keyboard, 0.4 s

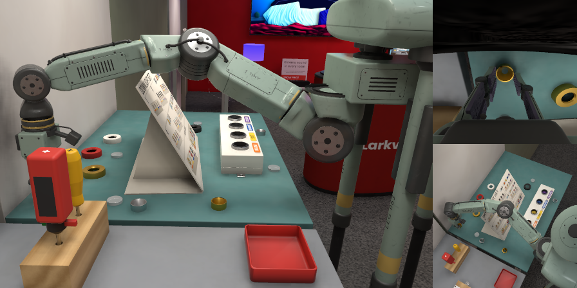R -375 382 726, 0 100 0, -1 0 100, 35. Base. Camera 413, 1 34 94, 100 -3 0

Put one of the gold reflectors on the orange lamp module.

> d1 r9 w1 x6
